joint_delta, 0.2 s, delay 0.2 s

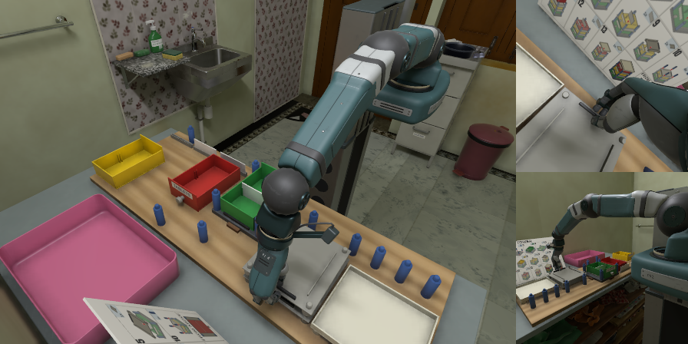R joints 90 74 44 48 -1, 80 -694 914, -1 38 -92, 2 -92 -38, 7, tips 15 36 124, 24 57 125, 6 58 125. Torso joints 739. Base. Camera 257 -990 1486, -48 62 -63, 78 62 2

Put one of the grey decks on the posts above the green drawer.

R500478512512500493t502517494i498492497m500493497 B500500500
